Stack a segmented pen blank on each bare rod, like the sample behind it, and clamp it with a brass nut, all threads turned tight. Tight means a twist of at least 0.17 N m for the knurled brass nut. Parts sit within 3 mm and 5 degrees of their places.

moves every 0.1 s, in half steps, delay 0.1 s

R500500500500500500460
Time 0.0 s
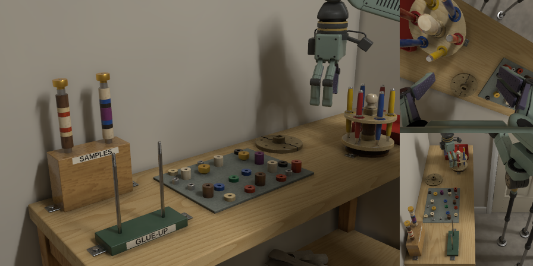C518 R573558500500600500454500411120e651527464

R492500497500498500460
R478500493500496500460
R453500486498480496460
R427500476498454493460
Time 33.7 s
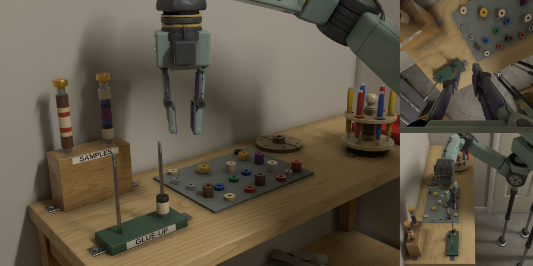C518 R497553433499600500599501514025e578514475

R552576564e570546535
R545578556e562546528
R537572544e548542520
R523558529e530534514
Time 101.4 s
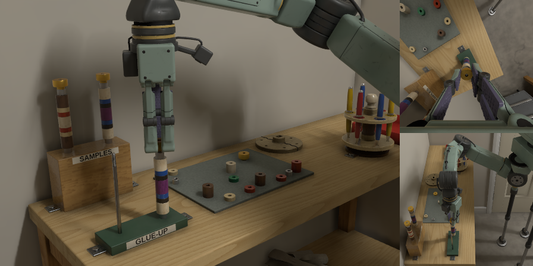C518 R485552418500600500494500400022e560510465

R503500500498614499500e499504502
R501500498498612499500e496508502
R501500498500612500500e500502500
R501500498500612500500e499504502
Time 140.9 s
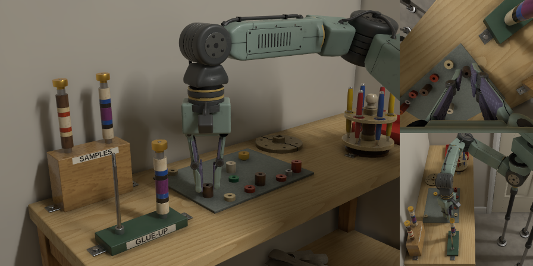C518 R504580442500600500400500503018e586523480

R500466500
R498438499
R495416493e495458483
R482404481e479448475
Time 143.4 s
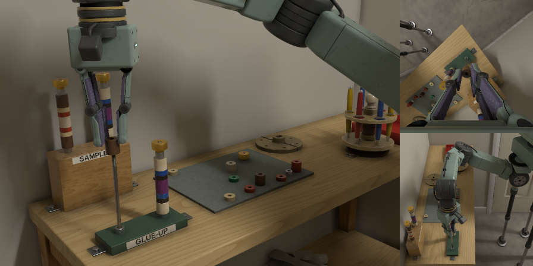C518 R469545405500600500400500503018e544508451

R500554500
R500572500e501528518
R500584500e501530518
R500588500e498536519
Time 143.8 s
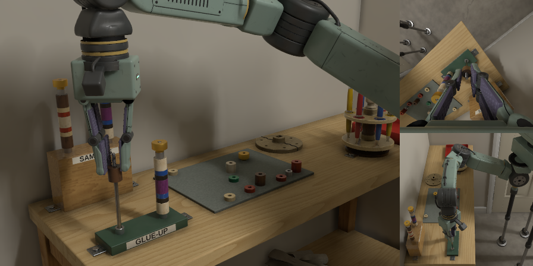C518 R469558405500600500400500503018e544512454

R500584500e496536518
R500564500
R500542500
R500520500
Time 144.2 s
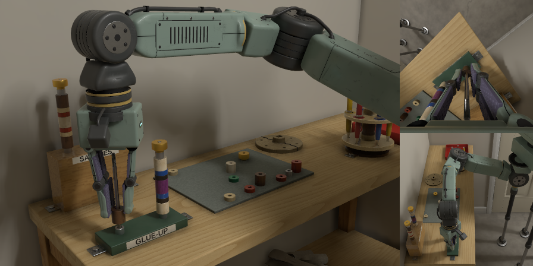C518 R469574405500600500400500503018e543520458

hold
hold
R500500500500500500510
R500500500500500500507
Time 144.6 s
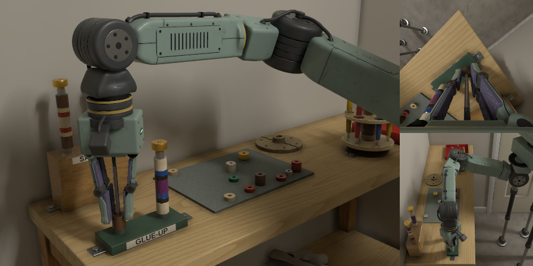C518 R470575405500600500400500503018e543521458

hold
hold
hold
hold
R500484500
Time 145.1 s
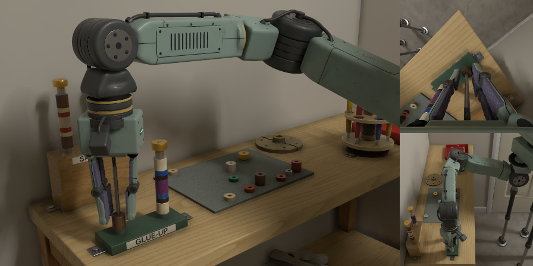C518 R470575405500600500400500503025e543521458

R500464500
R500434500
R500410500e503458480
R500394500e505448474
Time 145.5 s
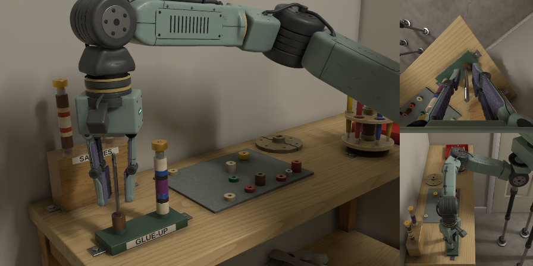C518 R469565405500600500400500504025e543518457

R506394502e509450476
R526418518
R550444537
R573474553
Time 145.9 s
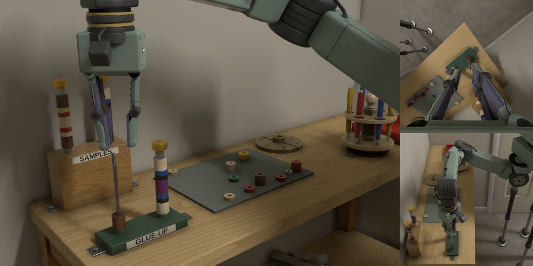C518 R473545408499600500400499503025e546508453

R585494560
R590510563e591504559
R590524563e593512556
R584544558e589526552
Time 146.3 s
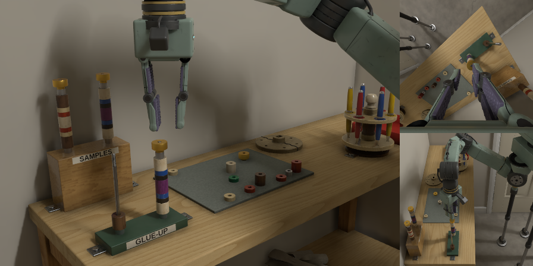C518 R493545423499600500400499503025e568508468

R575564554e580538548
R567578548e573546543
R557586540e568548536
R550588534
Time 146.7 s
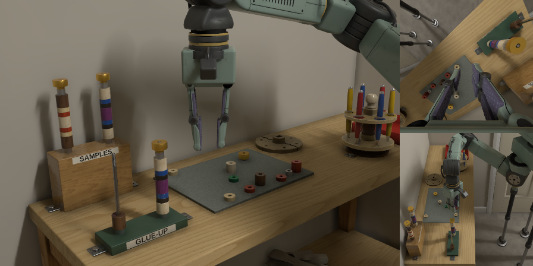C518 R508561433499600500400499503025e585517478

R542588528
R526568518
R511542509
R503520502
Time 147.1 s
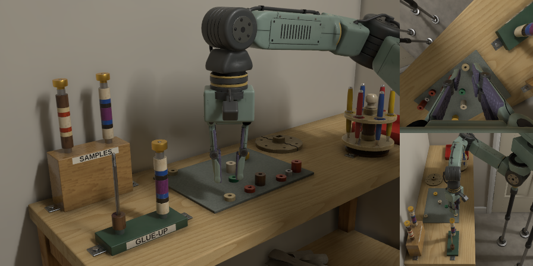C518 R514575438500600500400500503025e592525482

hold
R500500500
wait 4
R500508500
R500516500
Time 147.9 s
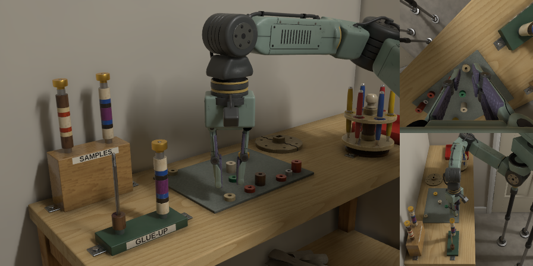C518 R514576438500600500400500503025e592526482

R500524500
R500530500
R500528500
R500520497
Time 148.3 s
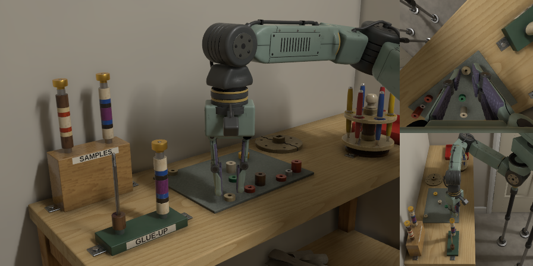C518 R514581438500600500400500503025e592528483

Re498498499
R500504500
hold
R500500500500500500475
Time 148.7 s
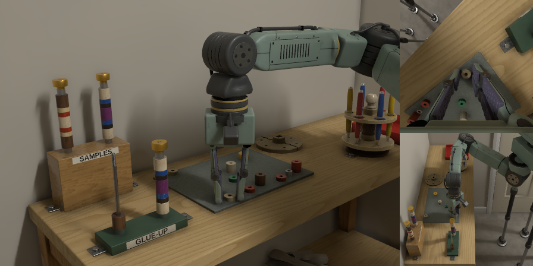C518 R514584437500600500400500503025e592529483

hold
hold
hold
hold
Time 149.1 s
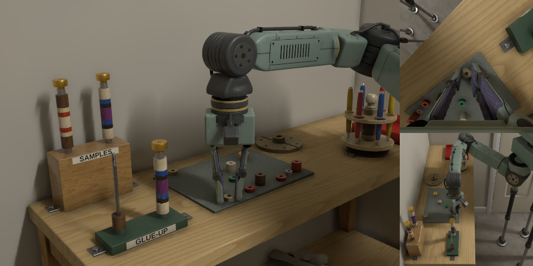C518 R514584437500600500400500503019e592529483

hold
hold
hold
hold
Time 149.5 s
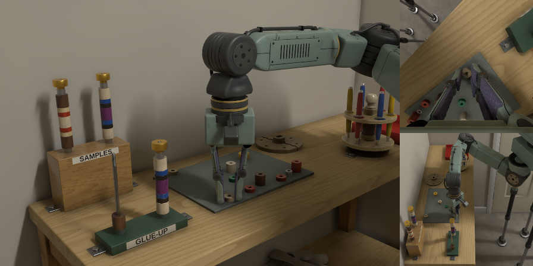C518 R514584437500600500400500503018e592529483

hold
R500486500
R500470500
R500446500
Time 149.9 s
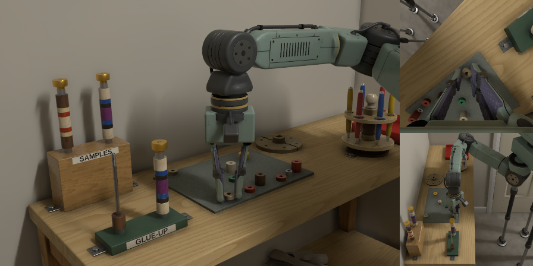C518 R514582437500600500400500503018e592529483

R497424498
R485410490e481452482
R470410479e463444476
R457412471
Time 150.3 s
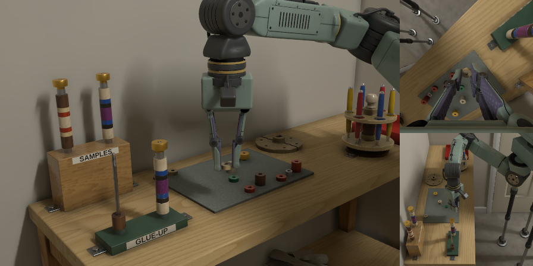C518 R512565436500600500400500504018e590522481

R449420465
R441432459
R433444452
R424462448
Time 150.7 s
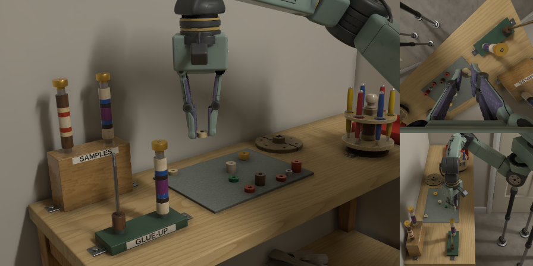C518 R500549428500600500400500503018e577512474

R418476446e417478450
R415490443e418484448
R418498443e420492447
R421502445e427500447
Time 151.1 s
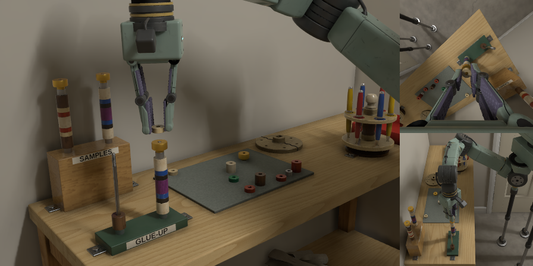C518 R483544415501600500400501503018e559507463

R427504450e433506450
R449510465e454506464
R469516481
R488516496
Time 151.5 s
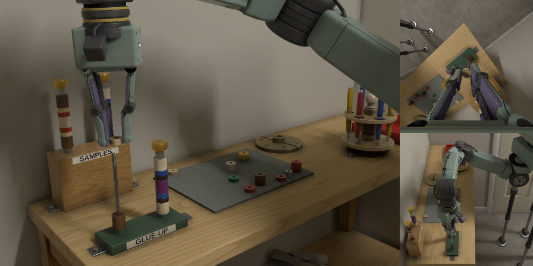C518 R470545406501600500400501503018e545507452

R498512499
R500508500
hold
hold
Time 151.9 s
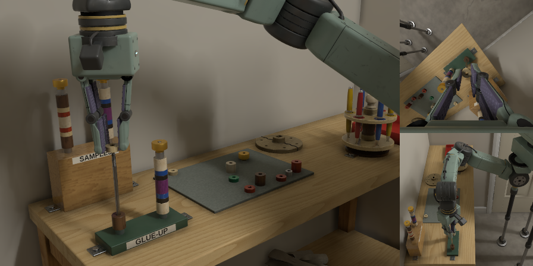C518 R469548405500600500400500503018e544508451

hold
R502502501
hold
R500506500
R500514500
R500526500
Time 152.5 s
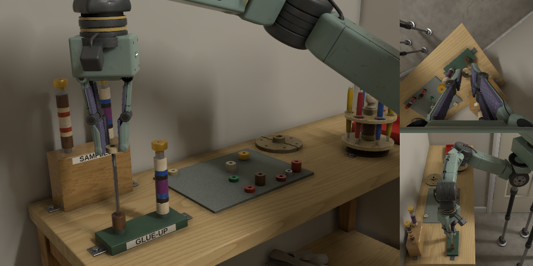C518 R469548406500600500400500503018e544509452

R500540500
R500558500
R500572500e499526517
R500578500e499528517
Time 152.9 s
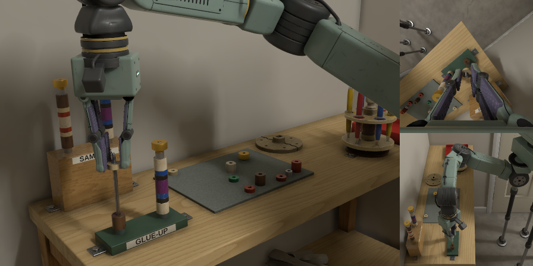C518 R470559405500600500400500503018e544514455

R500574500e499528514
R500554500
R500536500
R500514500
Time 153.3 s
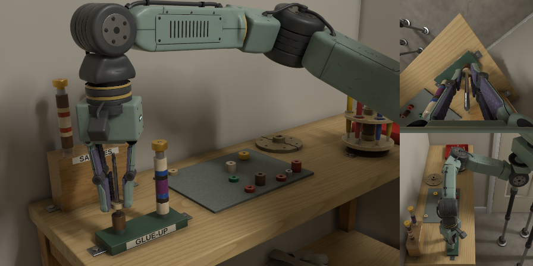C518 R470572405500600500400500503018e543519457

hold
R500500500
hold
R500500500500500500510
R500500500500500500507
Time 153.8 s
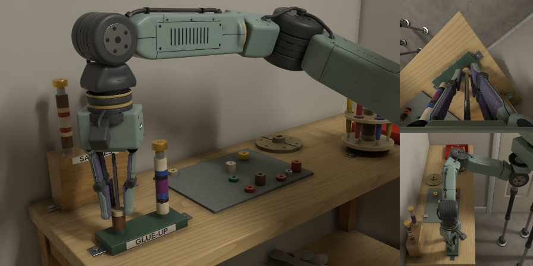C518 R470573405500600500400500503018e543519457

hold
hold
hold
hold
R500486500
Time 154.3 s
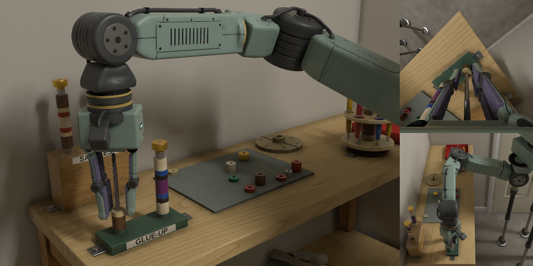C518 R470573405500600500400500503025e543519457

R500468500
R500440500
R500414500e504460482
R502400501e506452477
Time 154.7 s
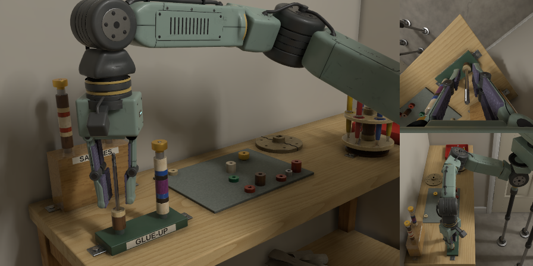C518 R469566406500600500400500504025e544517456

R505398504e507454478
R525420517e524466499
R548448536e545476523
R570474553e569488545
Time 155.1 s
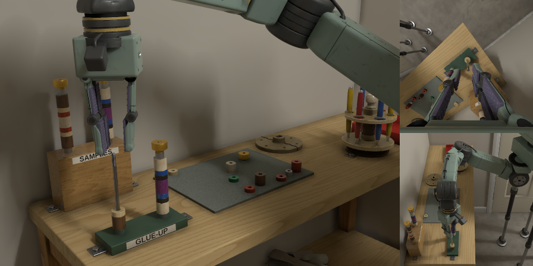C518 R472546407500600500400500503025e546508453

R584494561e583496556
R587510561
R589522562
R584534561
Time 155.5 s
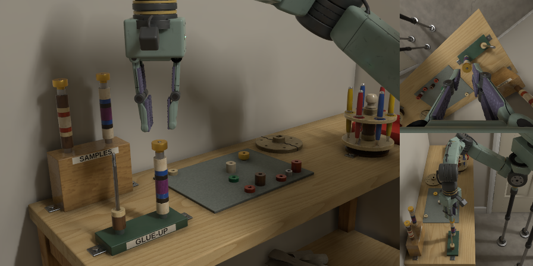C518 R490544421499600500400499503025e568508468

R579546558e584530546
R576558555e589534542
R573564553
R570564550
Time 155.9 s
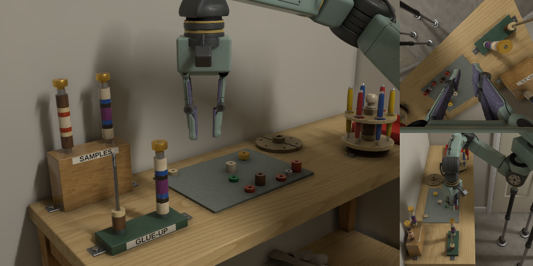C518 R507555434499600500400499503025e587515478

R568566549
R564570545
R551568538
R533556523e542530508
